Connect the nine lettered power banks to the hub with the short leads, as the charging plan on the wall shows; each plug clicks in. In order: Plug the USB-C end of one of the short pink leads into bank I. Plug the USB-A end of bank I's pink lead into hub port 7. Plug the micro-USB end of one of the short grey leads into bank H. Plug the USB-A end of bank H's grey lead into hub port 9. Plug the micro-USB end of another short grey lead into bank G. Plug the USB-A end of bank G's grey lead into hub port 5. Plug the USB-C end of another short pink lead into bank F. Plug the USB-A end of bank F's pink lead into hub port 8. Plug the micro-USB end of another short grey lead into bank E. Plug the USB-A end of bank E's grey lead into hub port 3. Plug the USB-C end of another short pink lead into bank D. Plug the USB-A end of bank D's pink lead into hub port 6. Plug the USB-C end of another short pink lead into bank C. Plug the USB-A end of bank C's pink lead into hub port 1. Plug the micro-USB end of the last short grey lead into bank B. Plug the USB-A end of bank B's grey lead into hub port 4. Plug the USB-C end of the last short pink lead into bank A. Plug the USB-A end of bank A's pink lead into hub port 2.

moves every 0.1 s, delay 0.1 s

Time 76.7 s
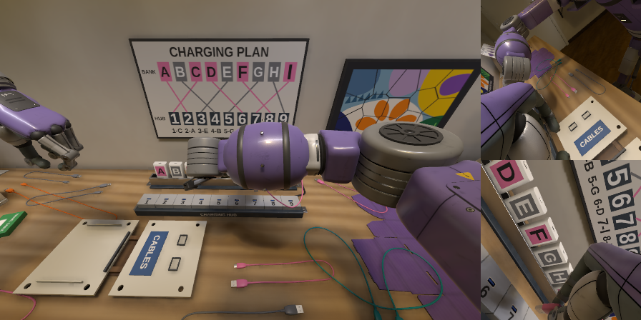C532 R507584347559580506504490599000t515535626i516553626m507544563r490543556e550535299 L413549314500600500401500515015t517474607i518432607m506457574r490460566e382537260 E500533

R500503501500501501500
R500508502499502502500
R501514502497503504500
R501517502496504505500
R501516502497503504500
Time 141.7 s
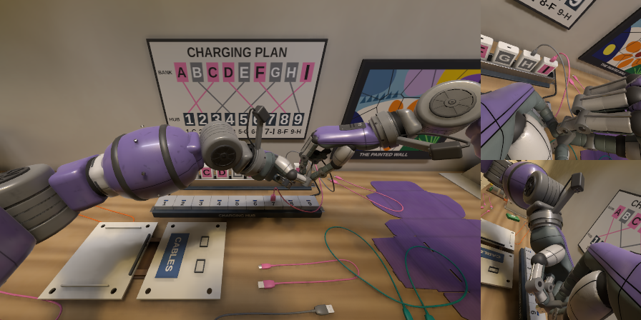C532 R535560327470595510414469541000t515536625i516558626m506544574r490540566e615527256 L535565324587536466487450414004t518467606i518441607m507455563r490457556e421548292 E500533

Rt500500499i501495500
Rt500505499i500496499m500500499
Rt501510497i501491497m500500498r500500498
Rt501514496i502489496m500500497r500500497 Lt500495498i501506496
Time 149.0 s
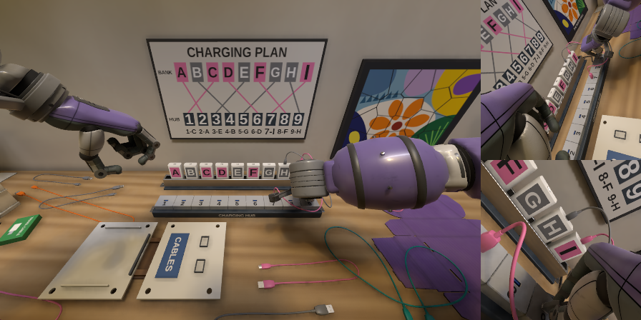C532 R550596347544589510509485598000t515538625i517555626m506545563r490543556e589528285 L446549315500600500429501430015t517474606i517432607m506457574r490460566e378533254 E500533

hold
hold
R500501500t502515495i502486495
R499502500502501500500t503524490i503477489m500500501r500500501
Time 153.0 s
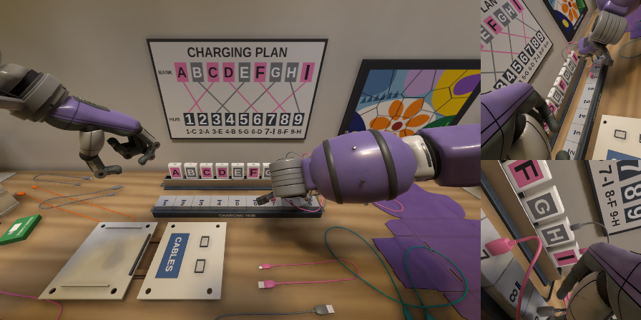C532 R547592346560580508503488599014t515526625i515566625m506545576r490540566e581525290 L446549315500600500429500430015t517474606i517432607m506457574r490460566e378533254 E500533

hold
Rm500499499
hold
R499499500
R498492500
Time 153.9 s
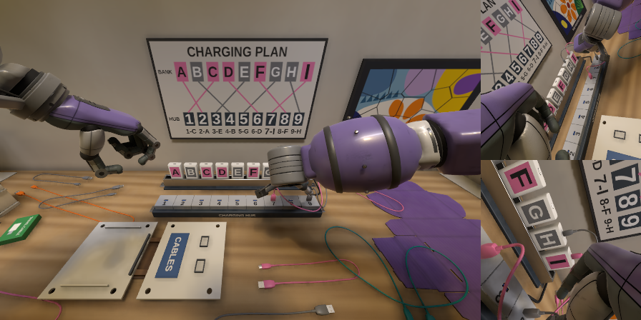C532 R546584346562579507501490599013t515527625i515566625m506543575r490540566e580520289 L447549314500600500427500432013t517473606i517433608m506457574r490460566e379533254 E500533

R503444498500501500500 L526504491500524501500t501500500i500501500m500500501
R513451497500502500500 L529505490500528500500
R527461494500504500500 L530505489500529500500t500501501i500499501e514500522
R542476489500506500500 L530505489499529500500
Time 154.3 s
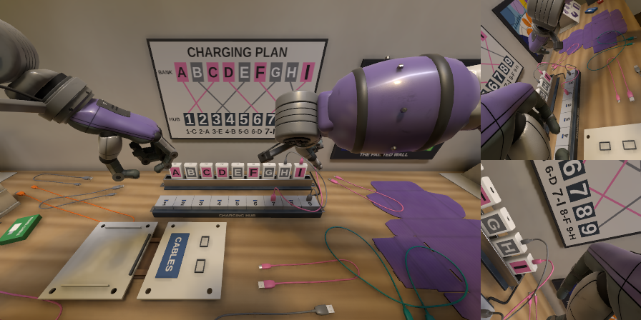C532 R547561346561579507502489599013t515527625i515566625m506543575r490540566e583509284 L457551311500600501409500458012t518472606i517434607m506457574r490460566e382534261 E500533

R553485486500508500500 L531504489500529500500
R559491484500509500500e536504469 L531505489500529500500
R558492485500509500500 L530504490500528500500
R558491484500509501500e534517469 L530505489499529500500
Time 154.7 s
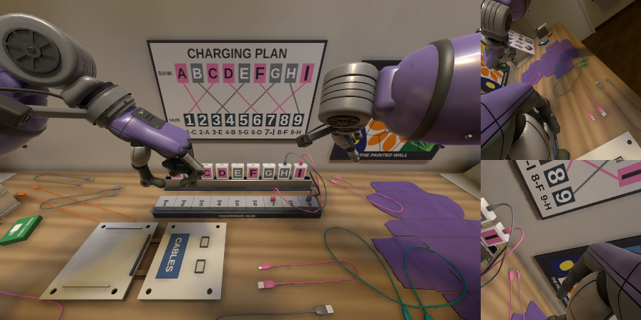C532 R567554341561579501512489599013t515527625i515566625m506543575r490540566e597508273 L469553307500600501400500498012t517472607i518434608m506457575r490460566e390535271 E500533

R555491486500509501500e530518471 L530504489500529500500
R546494488500507500500e522514476 L531506489500529500500
R532495492500505499500e513506483 L530505490500529500500
R516497496 L529505490499529500500
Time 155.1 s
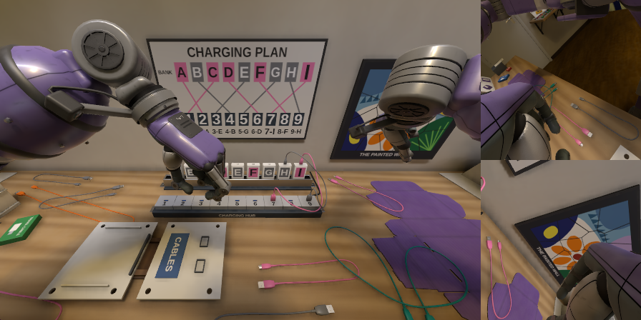C532 R589550335560580494524489597013t515527625i515566625m506543575r490540566e609514261 L482555302500600501408500538013t517472607i518434608m506457575r490460566e402537283 E500533

L530505489500529500500e539499522
R500500500 L531505489500529500500
L531504489500529500500
L530504489500528500500
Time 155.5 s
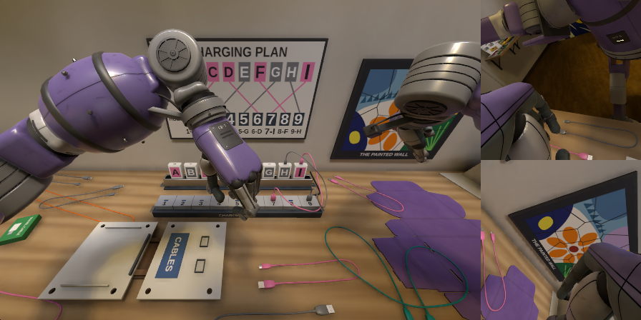C532 R594549333560579492526489596013t515527625i515566625m506543575r490540566e610515259 L494556298500600500431500572013t517472607i518434608m506457575r490460566e418537292 E500533

L530505489500528500500e546498512
L530505489500528500500e545489509
L529504490501528500500e543480506
L523504492501522500500e533479503
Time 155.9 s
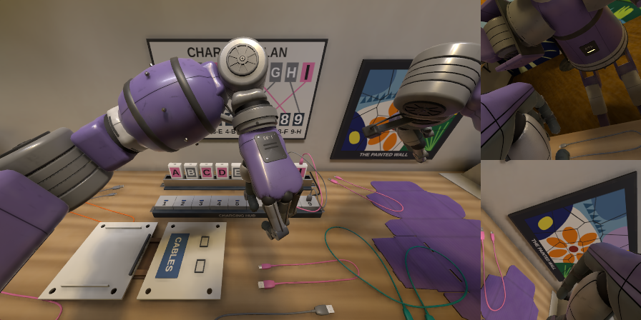C532 R593549333560579493526489596013t515527625i515566625m506543575r490540566e610515259 L506559294500600499465501594013t517472607i518434608m506457575r490460566e437536298 E500533

L516502494500515500500e521481500
L507501497500507500500
hold
L500501500
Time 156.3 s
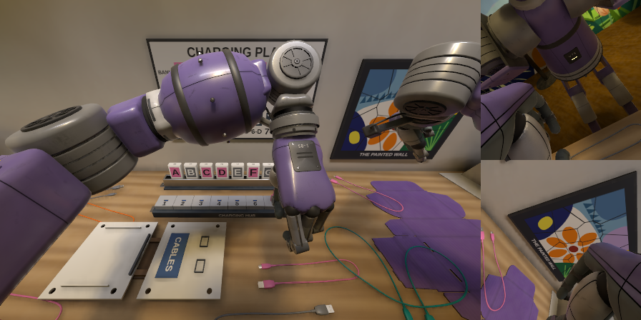C532 R593549333560579493526489596013t515527625i515566625m506543575r490540566e610515259 L514560291500600500489500599013t517472607i518434608m506457575r490460566e447529298 E500533

hold
hold
B499496500
B498490500
B496482500
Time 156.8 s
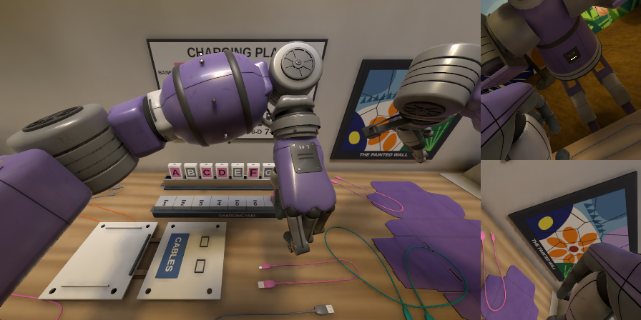C532 R593550333560579493526489596013t515527625i515566625m506543575r490540566e611515259 L514560291500600500489500599013t517472607i518434608m506457575r490460566e448529298 E500533

B494476500
B493470499
B492467499
B492465500
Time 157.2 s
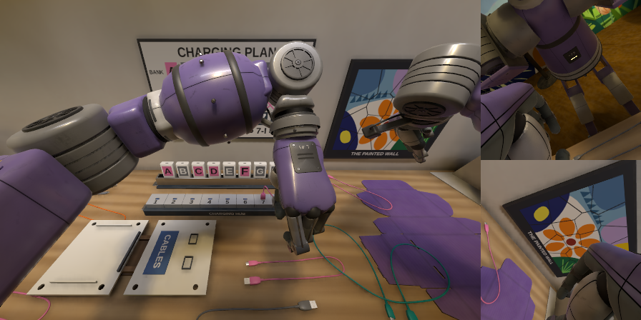C532 R593550333560579493526489596013t515527625i515566625m506543575r490540566e610515259 L514560291500600500488500599013t517472607i518434608m506457575r490460566e447529298 E500533

B491464500
B492467500
B493470499
B494475500
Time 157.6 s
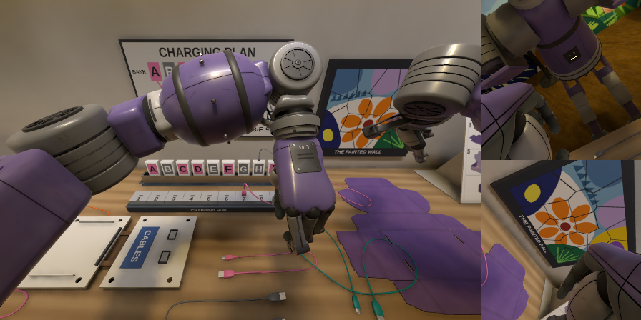C532 R593550333560579493526489596013t515527625i515566625m506543575r490540566e610515259 L514560291500600500488500599013t517472607i518434608m506457575r490460566e447529298 E500533

B495480500
B497487500
hold
hold
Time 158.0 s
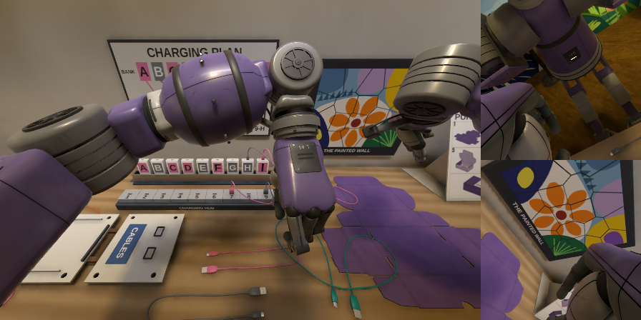C532 R593550333560580493526489596013t515527625i515566625m506543575r490540566e610515259 L514560291500600500488500599013t517472607i518434608m506457575r490460566e446529298 E500533

hold
hold
hold
hold
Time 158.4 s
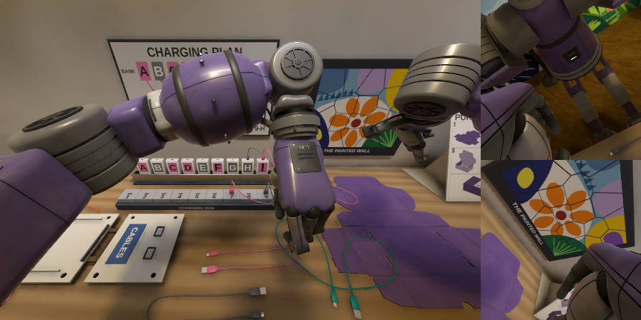C532 R593550333560579493526489596013t515527625i515566625m506543575r490540566e611515259 L514560291500600500488500599013t517472607i518434608m506457575r490460566e447529298 E500533

hold
L500510500
L501523500
L501540500
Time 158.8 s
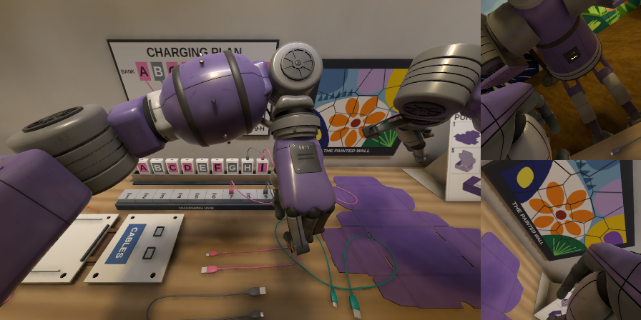C532 R593550333560579493526489596013t515527625i515566625m506543575r490540566e610515259 L514561291500600500488500599013t517472607i518434608m506457575r490460566e447530298 E500533

L501551500e495528500
L501557500e496529499
L501554500e498528498
L501548500e500524498
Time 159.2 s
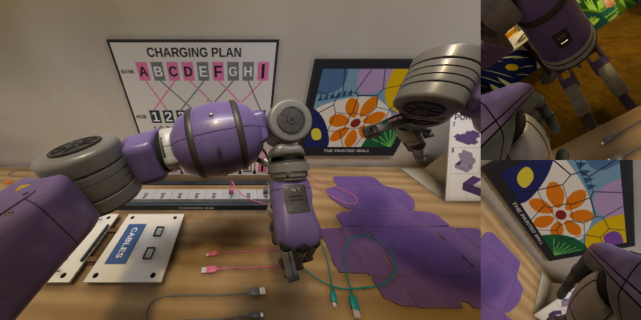C532 R593550333560579493526489596013t515527625i515566625m506543575r490540566e610515259 L514580291500600500488500599013t517472607i518434608m506457575r490460566e446541298 E500533

L501541500e501519498
L500530500
L500520500
L500511500
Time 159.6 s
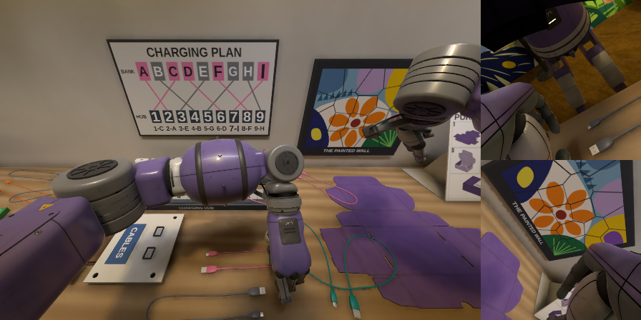C532 R593550333560579493526489596013t515527625i515566625m506543575r490540566e610515259 L514596291500600500488500599013t517472607i518434608m506457575r490460566e446549297 E500533

hold
hold
hold
hold
hold
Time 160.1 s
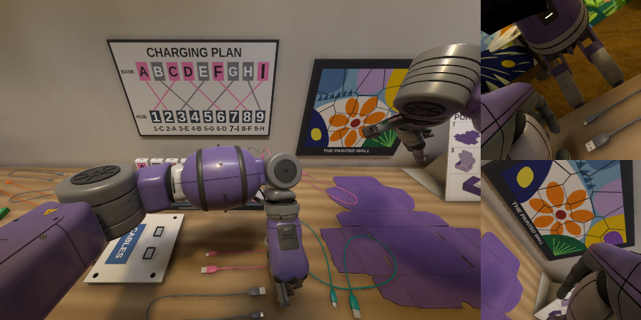C532 R593550333560579493526489596013t515527625i515566625m506543575r490540566e610515259 L514600291500600500488500599013t517472607i518434608m506457575r490460566e446551297 E500533

L499499500
hold
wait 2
L496505499500501500500
L492510498
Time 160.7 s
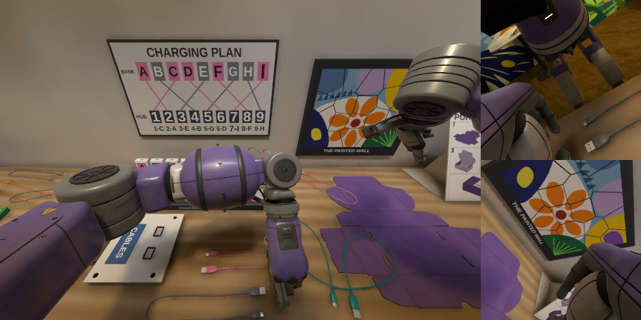C532 R593550333560579493526489596013t515527625i515566625m506543575r490540566e610515259 L514600291500600500488500599013t517472607i518434608m506457575r490460566e445551297 E500533

L487518497
L484522497499501500500
L486522497
L491519498500501500500
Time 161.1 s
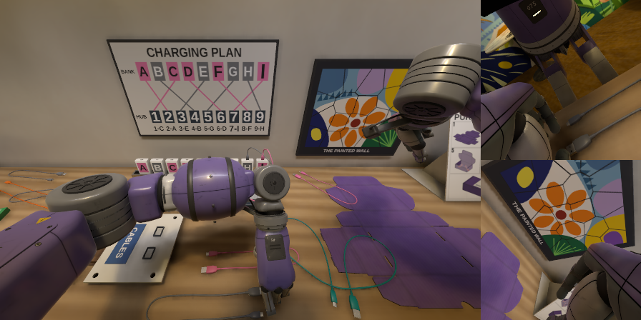C532 R593550333560579493526489596013t515527625i515566625m506543575r490540566e610515259 L509608290500600499490501599013t517472607i518434608m506457575r490460566e441555296 E500533

L496514499
L499510500
hold
hold
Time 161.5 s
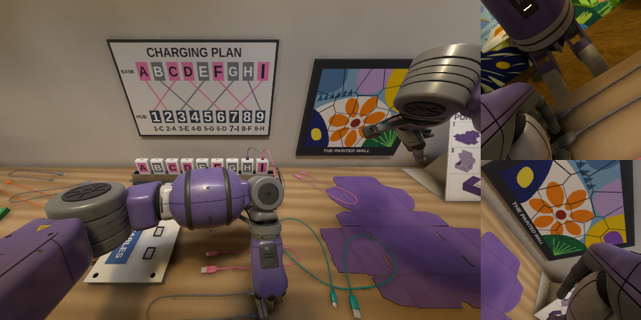C532 R593550333560579493526489596013t515527625i515566625m506543575r490540566e610515259 L507613290500600500491500600013t517472607i518434608m506457575r490460566e439558295 E500533

hold
L500500502500501500500t500499500i500501500
L500500504500502500500t500496499i500504499m500500499r500500499
L500504505t500498500i500503500r500500501e502497501
L499507504t500498499i500502499r501500500
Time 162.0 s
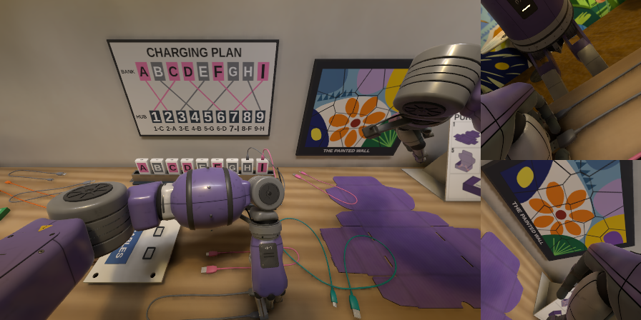C532 R593550333560579493526489596013t515527625i515566625m506543575r490540566e610515259 L507613290500600500492500600011t517471606i518435608m506457574r490460566e440558295 E500533

L499506502t501495498i501505498m500500498r500500498
Lt500501500i500501500m500500501r500499500
Lt500499500i500503500m500500499r500500499
Lt501496499i501506499m500500497r500500497
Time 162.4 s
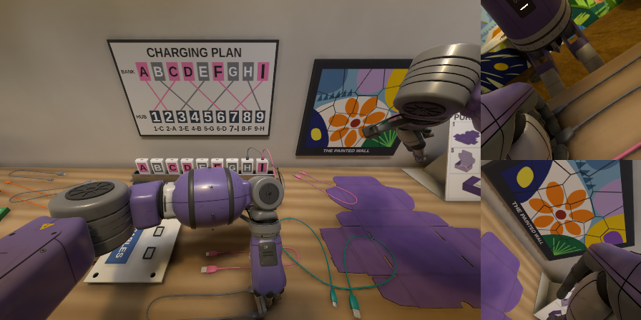C532 R593550333560579493526489596013t515527625i515566625m506543575r490540566e610515259 L507614291500600500492500600005t518467605i518438606m506457573r490460564e440558295 E500533

Lt501493498i501508498r500500497
Lm500500497r500500497
Lt500493497i501508498m500500497r500500497
Lm500500497
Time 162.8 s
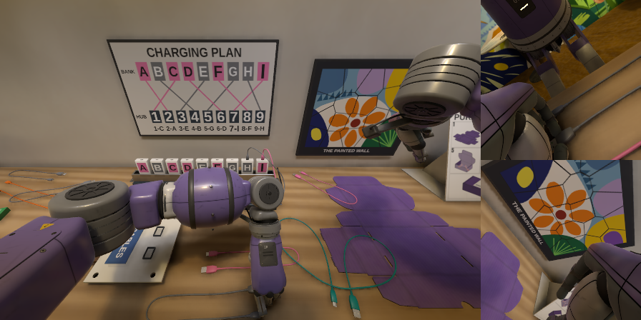C532 R593550333560579493526489596013t515527625i515566625m506543575r490540566e610515259 L507614291500600500492500600004t518467605i518440606m506457570r490459562e440558295 E500533

Lm500500497r500500497
Lt501492497m500500497r500499497
L500503501
L500500501m500499497r500499498
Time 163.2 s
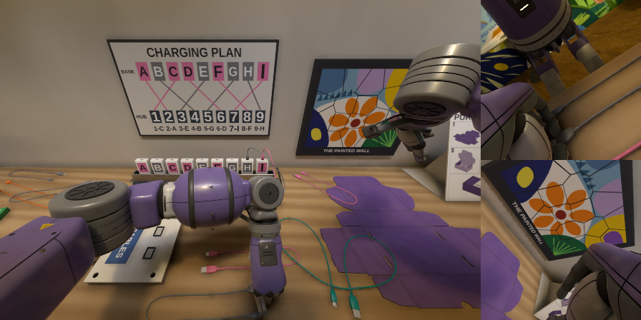C532 R593550333560579493526489596013t515527625i515566625m506543575r490540566e610515259 L507614291500600499492501600003t518466605i518440606m506457567r490459559e440558295 E500533

L500496501
L500486500
L500475500t501491496i502509496m500499499r500499499
L501461501500499500500
